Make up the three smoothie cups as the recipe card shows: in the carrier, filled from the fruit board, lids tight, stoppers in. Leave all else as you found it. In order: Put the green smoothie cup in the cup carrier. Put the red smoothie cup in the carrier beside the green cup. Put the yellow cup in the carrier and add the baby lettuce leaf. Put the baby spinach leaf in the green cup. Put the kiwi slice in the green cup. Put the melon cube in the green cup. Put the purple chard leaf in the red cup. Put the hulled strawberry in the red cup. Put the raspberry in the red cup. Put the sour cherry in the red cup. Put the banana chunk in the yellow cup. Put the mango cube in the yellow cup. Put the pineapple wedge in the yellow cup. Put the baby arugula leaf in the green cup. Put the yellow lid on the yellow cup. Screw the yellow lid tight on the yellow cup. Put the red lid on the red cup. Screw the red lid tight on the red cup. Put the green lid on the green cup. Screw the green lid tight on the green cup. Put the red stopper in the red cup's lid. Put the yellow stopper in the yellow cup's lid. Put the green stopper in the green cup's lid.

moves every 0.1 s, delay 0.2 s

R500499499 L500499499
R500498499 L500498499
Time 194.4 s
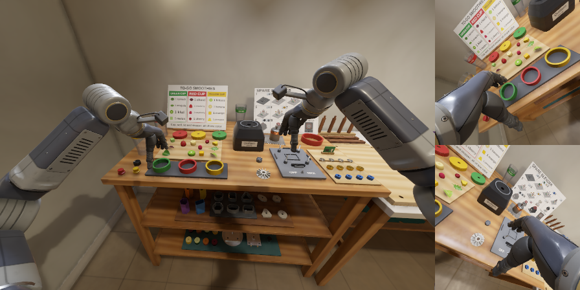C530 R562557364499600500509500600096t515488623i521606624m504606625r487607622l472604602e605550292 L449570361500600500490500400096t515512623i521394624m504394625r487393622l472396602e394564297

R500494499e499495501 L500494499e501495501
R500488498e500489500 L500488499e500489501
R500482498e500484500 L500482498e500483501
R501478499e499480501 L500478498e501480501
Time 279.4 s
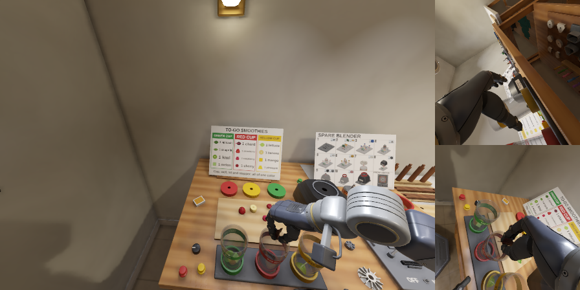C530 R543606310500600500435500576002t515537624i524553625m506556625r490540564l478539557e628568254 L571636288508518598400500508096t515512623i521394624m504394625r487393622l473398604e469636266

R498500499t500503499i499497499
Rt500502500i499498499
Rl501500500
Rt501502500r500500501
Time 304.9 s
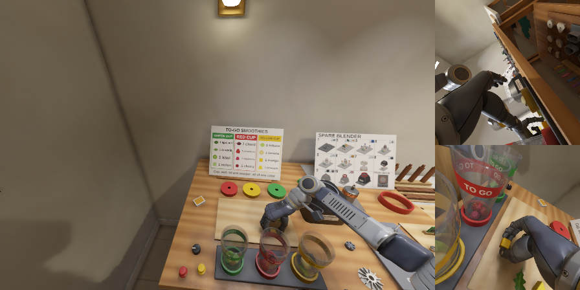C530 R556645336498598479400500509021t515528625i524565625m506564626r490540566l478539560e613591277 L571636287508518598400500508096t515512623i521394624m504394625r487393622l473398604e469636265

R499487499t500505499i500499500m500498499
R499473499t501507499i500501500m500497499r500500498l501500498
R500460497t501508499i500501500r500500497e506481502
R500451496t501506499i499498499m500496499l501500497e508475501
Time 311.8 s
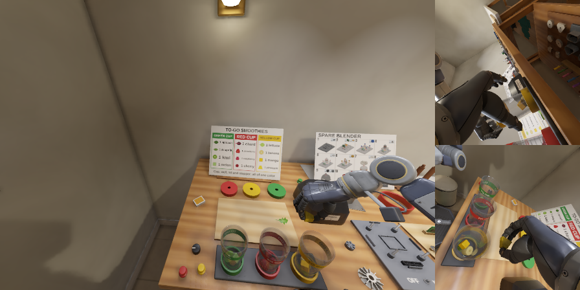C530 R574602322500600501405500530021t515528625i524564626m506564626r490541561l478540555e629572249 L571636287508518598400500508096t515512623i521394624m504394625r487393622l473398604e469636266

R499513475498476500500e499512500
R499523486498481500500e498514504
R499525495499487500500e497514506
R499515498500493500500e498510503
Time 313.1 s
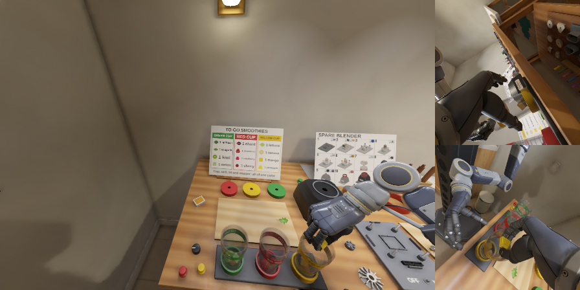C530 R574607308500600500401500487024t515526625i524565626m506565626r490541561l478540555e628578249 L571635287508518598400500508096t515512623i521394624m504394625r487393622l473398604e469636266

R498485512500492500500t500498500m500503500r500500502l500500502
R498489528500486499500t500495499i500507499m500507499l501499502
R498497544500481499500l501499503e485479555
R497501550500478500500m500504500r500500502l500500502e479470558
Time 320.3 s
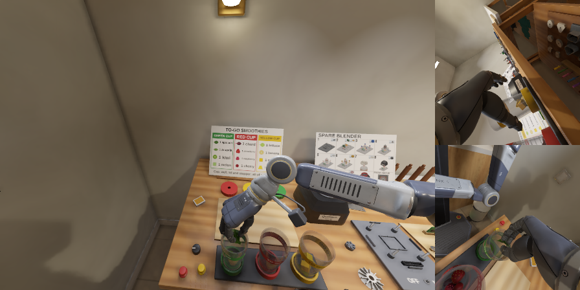C530 R515608313500600500404500474009t515534624i524557625m506558626r490540563l479540557e608551290 L571636287508518598400500508096t515512623i521394624m504394625r487393622l473398604e469636265

R499499500t500501500m500499500 L501499511t500496501i500505501m500505500r500505500l500503501
Rt501500500i500499500m500499500 L503499524
Rt500498500i500502500m500502500 L503500530t500495501i500506501m500505500
R499499499t500497500i500503500m500503500 L502500530i500501500m499500500r500504500l499498499
Rt500496500i500505500m500505500 L501499529t500490502i500504501m500501500r500503500
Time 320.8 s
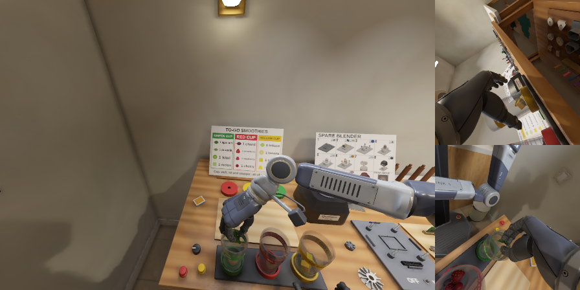C530 R515607313500600500404500474010t515533624i524557625m506558626r490540563l479540557e608552290 L572636296508518598400500508094t515508624i521400625m504398625r487398622l473404607e468636267

R499497499t500492500i500509500m500510500r500500501l500500501 L501499525t500498500i500501500m500503500
R499488499500503500500t500491500i500512500m500512499r500500502 L501499514t500491502i500505501
R500480503500506500500t500499500i500504500m500503499l500500502 Lt501482501i500510501m500506500
R506484517500512500500t500494500i500508500m500507500r500500502e503489493 Lt500503499i500499499m500501500
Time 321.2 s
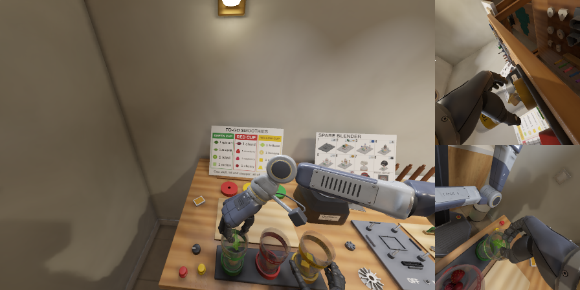C530 R515605313500600500403500475027t515525624i524567625m506568626r490540564l479540557e608550289 L573636306508518598400500508085t515502625i521403626m504401625r487401622l473404606e467635269

R512494531500517500500t500487500i500514500m500513500l500499501e505500494 Li500496499
R515507539500517500500t500477500i500522500m500522500l500499501e505514499 Lt500514498
R516517542500516500500t500473500i500526500m500526500 Lt500506499
R516521542500515499500t500475499i500521500m500525500 Lt500501500
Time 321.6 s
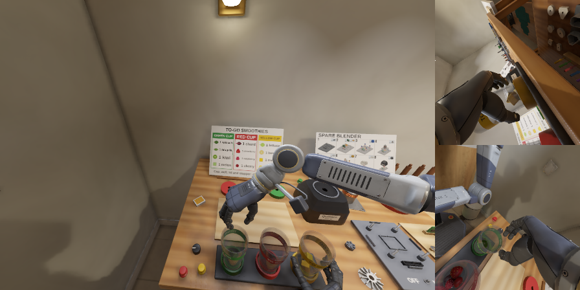C530 R519601323500600499400500494046t515517625i524578625m506578625r490540566l479539559e610550288 L573635307508517598400500508084t515502625i521403625m504402625r487401622l473404606e467635269

R516521541501514499500t500484498
R516521540501514500500i500507498e497509505
R516520540501515500500i500503499
R515520541501515500500
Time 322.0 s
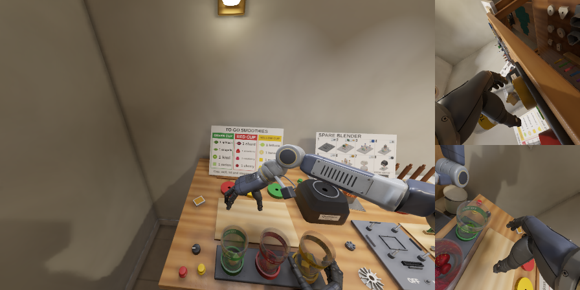C530 R527612344500600499402500520096t515488623i524603625m506606626r490540566l479539559e609556289 L573636306508518598400500508088t515505625i521402625m504402625r487401622l473403606e467635269

R516521541501515500500e491512511
R516521541501515499500e489511512
R516520541501514499500e488511511
R515520540501514500500e485513514
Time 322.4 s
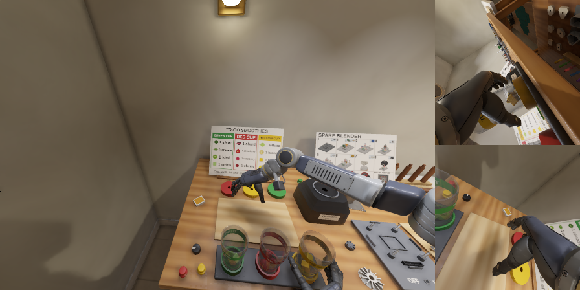C530 R534621361499600499408500539096t515488623i524606624m506607625r490540566l479539559e605562294 L573636306508518598400500508088t515505625i521402625m504402625r487401622l473403606e467635269

R515519541501515500500e483513515
R515519541501515500500e480515515
R515519539501514500500e478516515
R512516533501512499500e477512514
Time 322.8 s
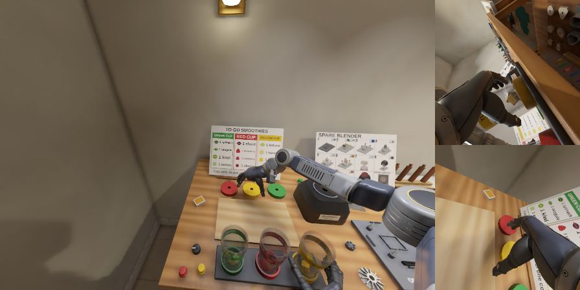C530 R541630380500600499419500559096t515488623i524606624m506607625r490540566l479539559e598567300 L573635306508518598400500508088t515505625i521402625m504402625r487401622l473403606e467635269

R508511524501509499500
R504505512
R501501503501501500500
hold
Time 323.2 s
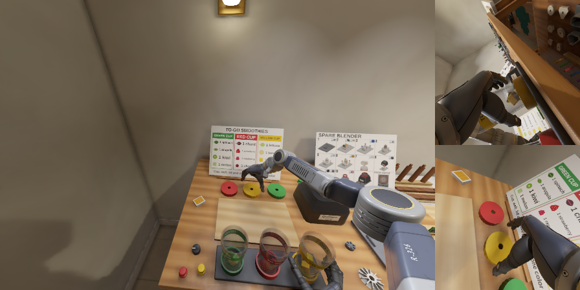C530 R547637393500600499429500571096t515488623i524606624m506607625r490540566l479539559e590571304 L573636306508518598400500508088t515505625i521402625m504402625r487401622l473403606e467635269

hold
hold
hold
hold
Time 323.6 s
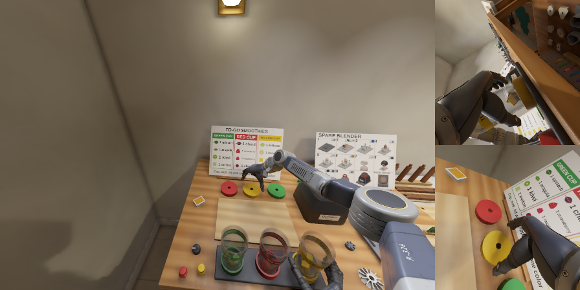C530 R547637393500600500430500571096t515488623i524606624m506607625r490540566l479539559e590572304 L573636306508518598400500508088t515505625i521402625m504402625r487401622l473403606e467635269

L499498500
hold
L499499499
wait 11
R499512498
R499524497t500509501i500493501m500496500
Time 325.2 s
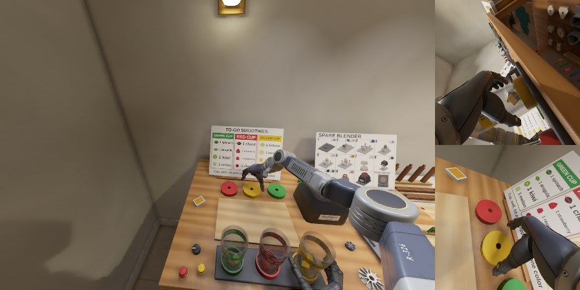C530 R547637393500600500430500571096t515488623i524606624m506607625r490540566l479539559e590572304 L573635306508518598400500508088t515505625i521402625m504402625r487401622l473403606e467635269

R499524497i500487501m500488500
R499517499t500508501i500493501
R499509499t500506500i500501500m500490500
Rt501527502i499489502m500493501r500500499l500500499
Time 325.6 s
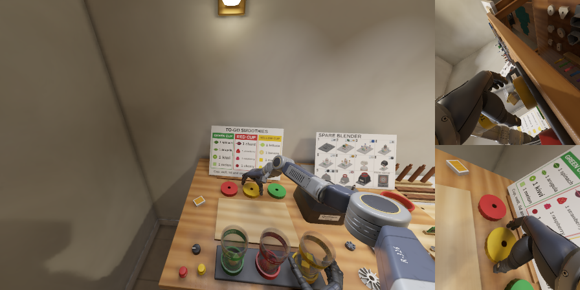C530 R547646393500600500430500571088t515495624i524597625m506599625r490540566l479539559e589578304 L573636306508518598400500508088t515505625i521402625m504402625r487401622l473403606e467635269

Rt503551495i498475501m500480499r500500497l501500497
R498499498t505569484i498464499m500469496
R498488498499498500500t505566484m500468496r500500497
R499475497500494500500t506566482i497463498m500467495r500500497l501500497e501486503
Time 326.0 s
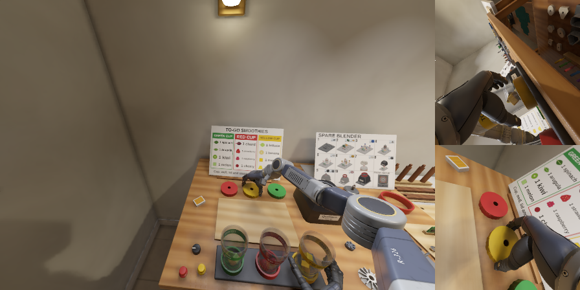C530 R547647393500600500430500571084t515498624i524598626m506598625r490540564l479539558e589578304 L573635306508517598400500508088t515505625i521402625m504402625r487401622l473403606e467636269

R501461493500488500500e504480500
R503454484500482500500r500500497e508481498
R507457473500479500500r500500497l500500498e516483493
R510465464500479500500e523484486
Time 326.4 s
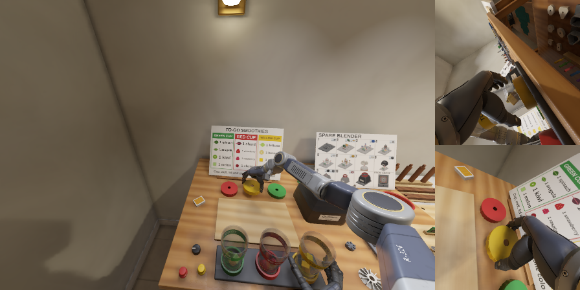C530 R548635390500600500421500561083t514499624i524598625m506598625r490540561l480539555e592570303 L573635306508518598400500508088t515505625i521402625m504402625r487401622l473403606e467635269

R512473457499480500500
R513478453499481500500r499501498l500501499
R513482452499481500500
R513482452499482500500e523492477
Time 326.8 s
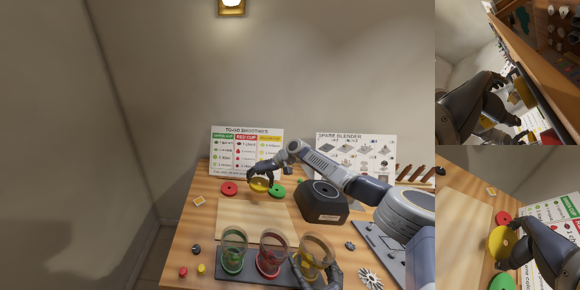C530 R552621375500600500406500533083t514499624i524597625m506598625r491540558l479539553e604565295 L573636306508518598400500508088t515505625i521402625m504402625r487401622l473403606e467636269

R513482452499482500500t507565483r500501499l500501499e521489477
R513481452499481500500
R513481452499481500500
R513482452499482500500t506566482r500502499l500501499e516495476
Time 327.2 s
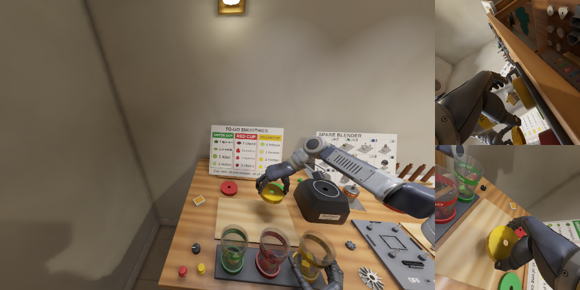C530 R559612354500600500400500506083t515499625i524597625m506598625r490541557l478541552e614561284 L573635306508517598400500508088t515505625i521402625m504402625r487401622l473403606e467635269

R513482452499482500500e514493477
R513482452499482500500e513491475
R513481452499482500500e511491476
R513482453499481500500e510494476
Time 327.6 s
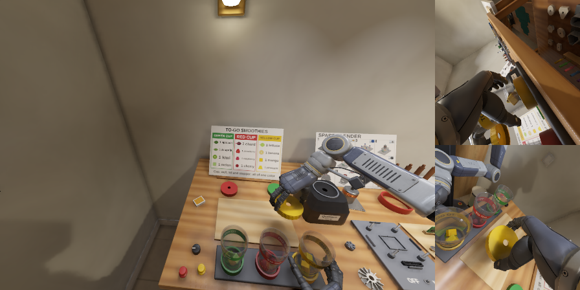C530 R565605334500600500403500478083t516499625i524598625m506598625r490543556l478542551e621558272 L573636306508518598400500508088t515505625i521402625m504402625r487401622l473403606e467636269

R513488453499479500500e509498477
R511496456499478500500e507501481
R507510471499482500500
R502520487499486500500t504565483
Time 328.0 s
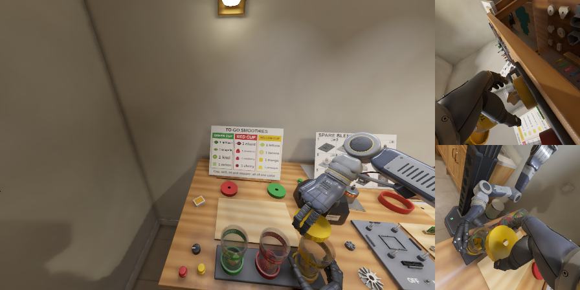C530 R572598313500600501414500449083t517499624i524598625m506597625r490543556l478542551e625556262 L573635307508518598400500508088t515505625i521402625m504402625r487401622l473403606e467636269

R499515496499492500500
R499505499
R499500499
hold
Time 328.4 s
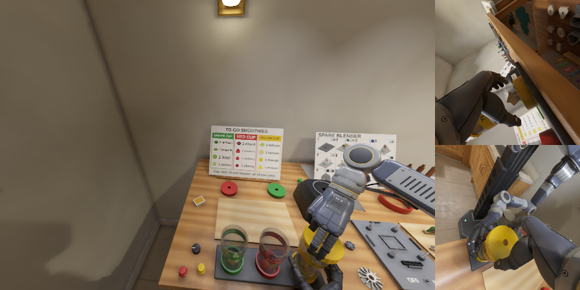C530 R573604308500600500424500435084t516499625i524597625m506597625r490543556l478542551e626560262 L573635307508518598400500508088t515505625i521402625m504402625r487401622l473403606e467635269

R499501499 Lt500496500i500504500m500504500r500504500l500504502
R499508500 Li500505500m500505500l500505502
R498514501 Lt500496500m500505500r500504500l500505502
R498514500e500506501 Lt500496500i500504500m500505500r500505500l500505501
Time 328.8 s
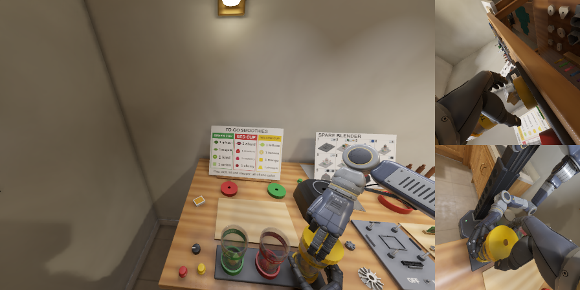C530 R573605308500600500424500435083t515499625i524597625m506597625r490543556l478542551e626561262 L573635307508517598400500508084t515503625i521404626m504404625r487403622l473406607e467636269

R499511499t505566482e500502500 Lt500496500i500505500m500505500l499505501
Lt500496500m500505500r500505500l499501500
R500504499500504499500 Lt500497500i500505500m500505500r500505500l499497499
R500505500500521499500 Lt500497500i500505500m500505500r500505500
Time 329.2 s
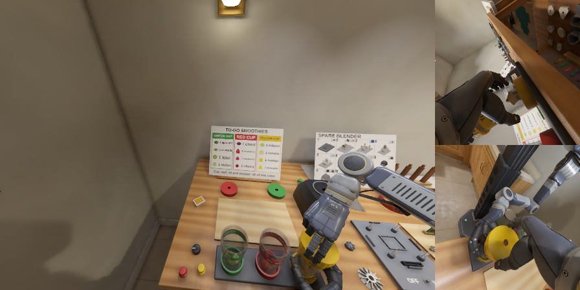C530 R573610309500600500424500435083t515499624i524597625m505597625r490543556l478542551e626563262 L573635307508517598400500509072t515497625i521410625m504410625r487409622l473413610e467636269

R499505499500539500500e509504464 Lt500496500i500505500m500505500r500505500
R500505499500548500500e509500453 Li500505500m500505500r500505500
R500505499500550499500e506498450 Lt500496500i500505500m500499500r500501500
R499505500500550499500e503496448 Lt500501500i500505500m500499500r500499500
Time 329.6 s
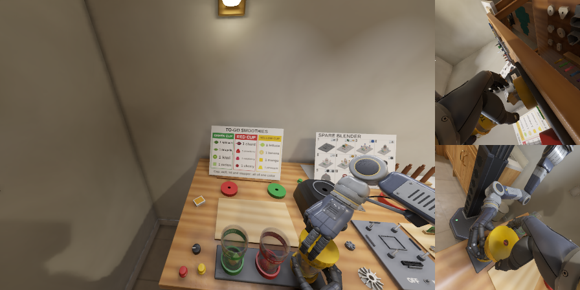C530 R573609309500600500402499479083t513499624i525597625m506597625r490543556l478542551e629563249 L573635307508517598400500509063t515494625i521417625m504416625r488414622l473412609e467636270

R499505500500550499500t508565483e499489449 Lt500489500i500505500m500504500r500501500
R500505500500550499500e494479455 Lt502464494i500517498m500511498r500505500l499499500
R500506499500549499500e491471460 Lt505443481i499529493m500517496r500508499l499501500
R500506499500544499500t508566482 Lt506440476i499533491m500519495r500509499
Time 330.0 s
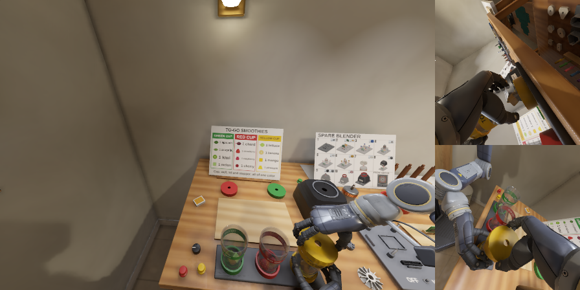C530 R573610309500600500414500551083t513498624i525597625m506597625r490543556l478542551e629557229 L573635307508517598400500508060t515492625i521418626m504416626r487414622l473412610e467636270

R500506499500538500500e491477483 Lt506440475i499536490m500522495
R500506499500536500500t508565484i496465498m499469496e495493492 Lr501510499l500502501
R500506499499535500500t505565484i497466498e501504499 Ll500503501
R500506499499534499500t505566483i497465498e506514510
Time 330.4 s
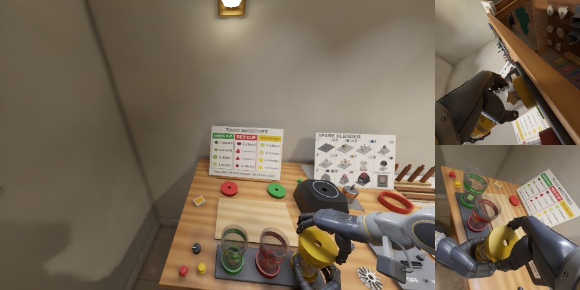C530 R573610309499600500452500588083t515498624i525596625m506597625r490543556l478542551e625548220 L573636307508518598400499509058t515490625i521418625m503416625r487415622l472413609e467636270

R500505500499529499500t502543496i499479501m500481499e508519517 Lt506440474l500501500
R500504501500517500500t501507501i500496501m500496501e505513512 L499499500
Rt501498500i500501500m500501500e502505505
R500503499t501498500i499503500m500503500
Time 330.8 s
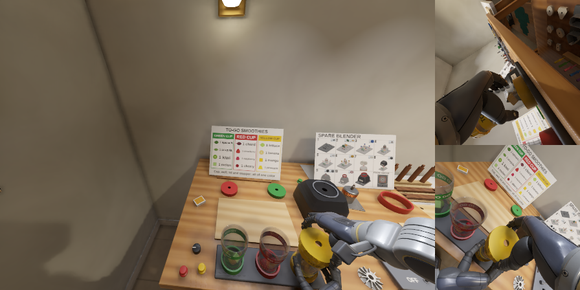C530 R573610309499600500495500600084t513498624i525596625m506597625r490543556l478542551e627553224 L573635307508517598400499509058t515490625i521418625m503416626r488415621l472413610e467636270

Rt501498500i499504500m500504500
Rt501496500i499506500m500506500r500499501l500499501
Rt501493499i500506499m500507500r500499502
R498499499500499500500r500498506l500499504
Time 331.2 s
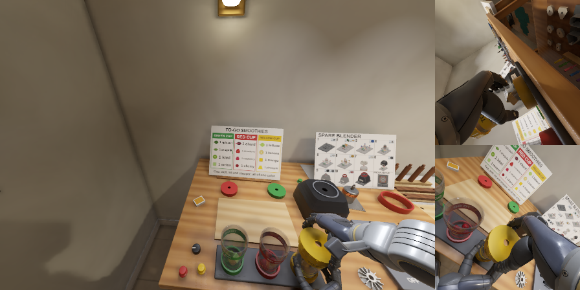C530 R573611309499600500497500600094t515492624i524602625m506601625r490543556l478542551e627553224 L573635307508518598400499508058t516490625i521418625m503416626r487415621l472413610e467636269

R499495499500488500500t500498499r500499504l501497505e496493491
R499488499500474500500m501501500r500497504l501499506e496500485
R500487499500465500500r500498503e502530490
R499493500500460500500r500499503l500501503e507560506
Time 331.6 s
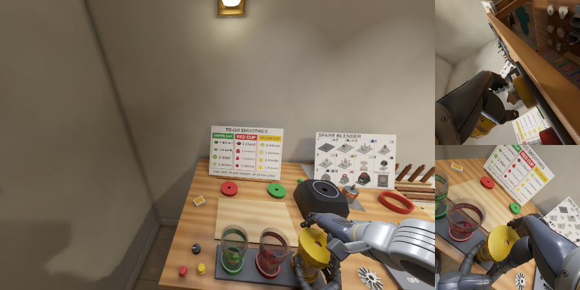C530 R573609308500600499484501599096t515488623i524606624m506606625r490541561l478539555e626552220 L573635307508518598400500508058t516490625i520418625m503416626r487415621l472413610e467635269

R499498500500457500500r500500502l500500502e505562522
R499500500500453500500 Lt504440475m502522494l500501500
R499500499500449500500r500501501
R498500499501447500500r500501501e502509543
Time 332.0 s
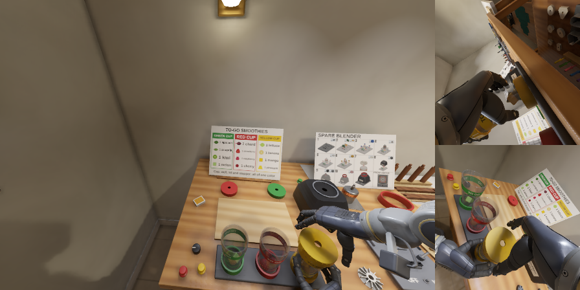C530 R573607309499600499430500571096t515488623i524606624m507606625r490539564l478539559e628575228 L573635307508517598400499508058t516490625i520418625m503417626r487415621l472413610e467636269

R498500499501447500500r500501501e501495546
R499499499500447499500r500500501e498488551
R500499500500448499500e495487550
R499504500500455500500e494481540
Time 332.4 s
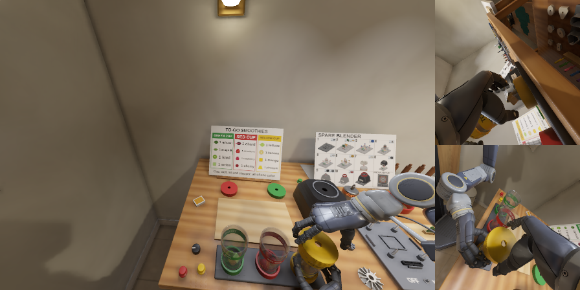C530 R573607308500600500401500488096t515488623i524606624m507606625r490540565l478539559e628575248 L573635307508518598400500508058t516490625i521418625m504416626r487415621l472414610e467636269

R499508499500465500500t500510502i499496501m500496500e495473527
R499509498500478499500t500511502i500488501m500488500e496479517
R499508498500489499500t500510501i500488501m500488500e497490509
R500504499500495500500t500506500i500501500m500495500e499497504
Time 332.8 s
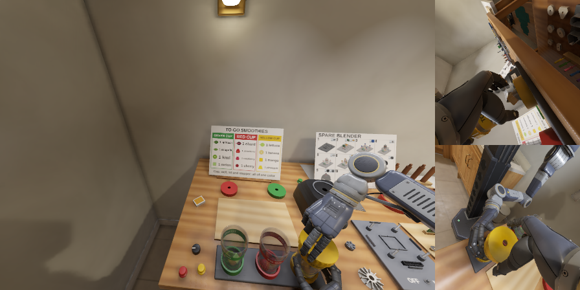C530 R573610308500600499420500441096t515492624i524603625m507604625r490540566l478539559e626566261 L573635307508518598400500508058t516490625i521418625m504416626r487415621l472414610e467636269

Rt499514502i499497502m500496501e500499500
Rt500539499i499482503m500483500r500501498l501500498
R499501499501504499500t503560489i498466501m500470497r500500497
R499502499501521499500t504566484i498463500m500466495l501500497e506494479
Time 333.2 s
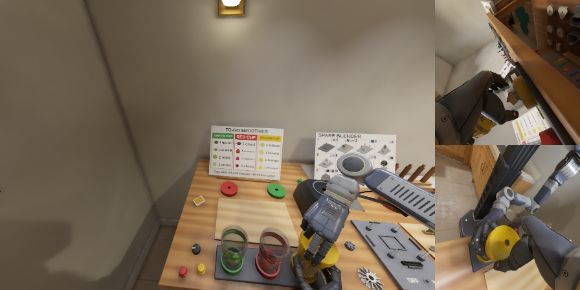C530 R573611308500600499424499435087t516498624i524600626m506599625r490540566l478539559e626564263 L573635307508518598400499508058t515490625i521418625m504416626r488415621l472413610e467636269

R499502499500540500500t505566483i497465499m500466495r500500497
R499502499500549500500r500500497l501500498
R499502500501550500500l500500498
R499502500501550500500r500500497l500500498e503500448
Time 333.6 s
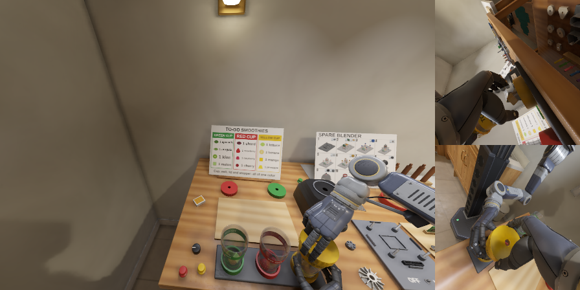C530 R573610308500600499402500479083t514499625i525597626m507598625r491540561l479539556e629563249 L573635307508518598400499508058t515490625i521418625m504416626r488415621l472413610e467636269

R499502500500551500500
R499502500500551500500t507565483i496465499m499465495r500501497l500501498e495482454
R499502500501549499500
R499502500501544500500e489464471
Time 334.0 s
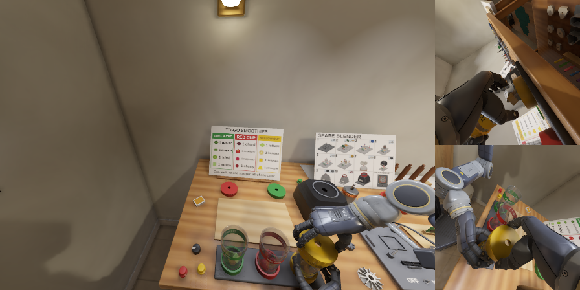C530 R573611308500600499414500551083t514500625i525597626m507599625r491540559l479540554e629560229 L573636307508518598400499509058t515490625i521418625m504416626r488415621l472413610e467636269

R500502500500539500500r499501499l500501498e491470482
R500502500500537500500e495487491
R500502500501536500500e499497497
R500503499500535500500r500501499l500501499e503505508
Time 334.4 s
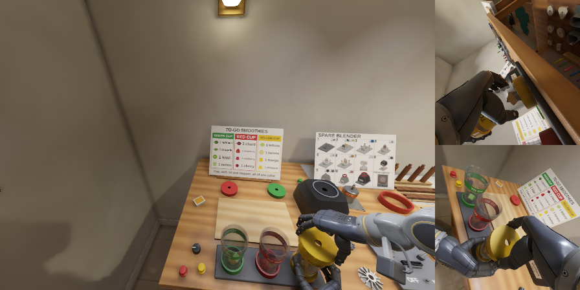C530 R573611309500600499452501588083t516500625i525598626m507599625r490541557l479541552e626548220 L573635307508518598400499509058t515490625i521418625m504416626r488415621l472413610e467636270

R500502500500529500500t503542496i497479502m499479499e506514515
R500501501500517500500t500507501i499496501m500496501r500500501l500500501
Rt500499500i500501500m500501500r500499501l500499501
R500500499t500498500i500502500m500503500
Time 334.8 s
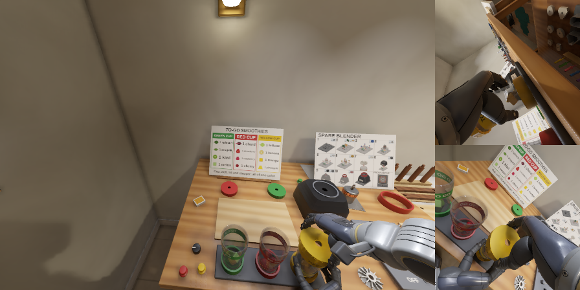C530 R573611309499600500495500600084t516499625i525598626m506598625r490542556l478542551e627551224 L573635307508518598400499509058t515490625i521418625m505416626r488415621l472413609e467636270

Rt500499501i500504500m500504500
Rt499496500i500505499m500506500r500500501l501500501
Rt499494499i499505499m500505500r500500503l500500503
R498499499501498500500t499494498r500499504l500499503
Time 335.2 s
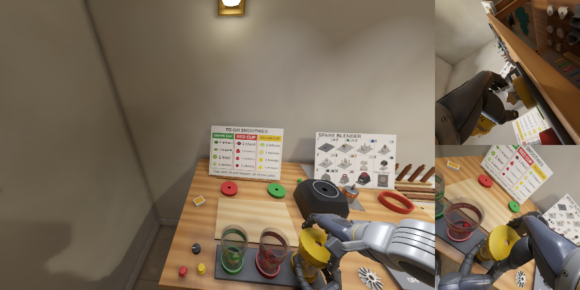C530 R573611308499600499497501600093t516494625i526602625m507602625r490541557l478541552e627551224 L573635307508518598400499508058t515490625i521418625m504416626r488415621l472413609e467636269

R498494499500485500500e497496489
R498488499500472500500t500498499i499500500r500501504l501498503
R499487500501466500500r500501504l501499503e503532491
R499493500501462500500r500500504l501499503e507560506
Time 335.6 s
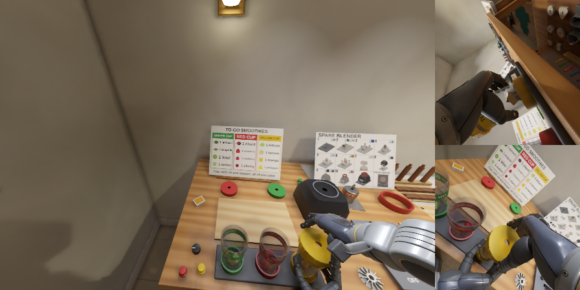C530 R573609308500600499475501597096t515487623i524605625m507606625r490540562l478540555e626551220 L573635307508518598400500508058t515490625i521418625m504416626r488415621l472413609e467636269

R499499500500458500500r500500502e506561520
R499501500500453500500r500499501l500500502
R499500499500449500500r500500501
R499499499500448499500e502509546
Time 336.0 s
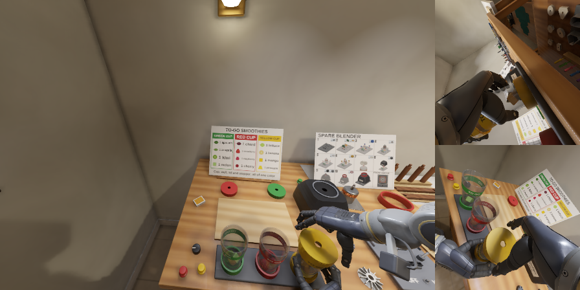C530 R573607309499600499423500564096t516487623i524605625m507606625r490541565l479539558e628574228 L573636307508518598400499508058t515490625i521418625m504416626r488415621l472413609e466636269

R499499499500447499500e501496549
R499499499500447500500e498488551
R499500500500449500500e495489548
R499503500501455500500e494482539
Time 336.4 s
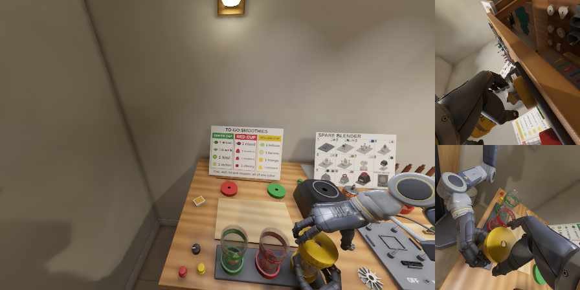C530 R573607308500600499401500488096t516487623i524605625m507606625r490540566l478539560e628574248 L573635307508518598400500508058t515490625i521418625m504416626r488415621l472413609e467636269

R499507499500464500500t499511502i500496501m500496500e494472530
R499509498500477499500i500488501m500488500e495482519
R499508498500489500500t500510501i500488500m500488500e497496510
R500505499500496500500t500506500i500503499m500495500e499502503
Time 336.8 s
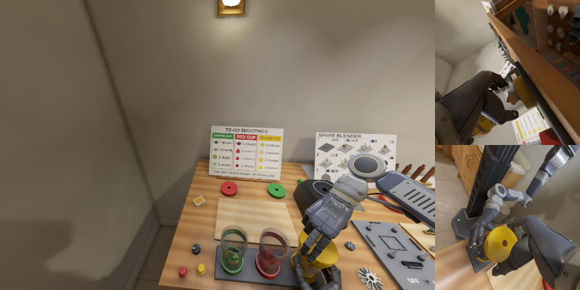C530 R573610308500600499420499440096t515492624i524602626m507604625r490540566l478539560e626566262 L573635307508518598400500508058t515490625i521418625m504416626r488415621l472413609e467636269

Rt500515502i500500501m500496500r500500499
Rt501539499i499485504m500483500r500500497l501501498
R499501499501504499500t503560489i498468503m499469497
R499502499501521499500t504565484i498465502m499465495r500500497l501500497
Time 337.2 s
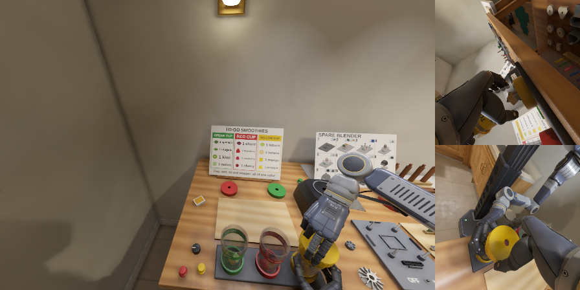C530 R573611308500600499424499435087t515499624i524601626m506600625r490541565l479539559e626565263 L573635307508518598400499508058t515490625i521418625m504416626r488415621l472413609e467635269

R499502499500539499500t505566483i498465501m499464495r500500497l500500498e510503463
R500502499500547500500t507565482l500500498
R500503499501549500500r500500497l500500498e506501451
R499503500501550499500r500500497l501501498
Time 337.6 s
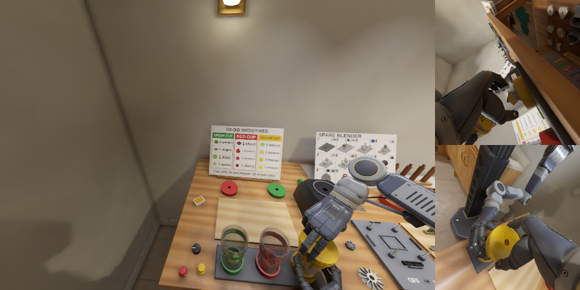C530 R573610308500600499403500477084t513500625i524599626m506599625r490540561l479540556e629566250 L573635307508517598400500509058t515490625i521418625m504416626r488415621l472413609e467636269

R499502499500550499500e500493450
R499502499501549500500r500501497l500501498e496486453
R499502500501548500500
R500502499500544499500e492469470
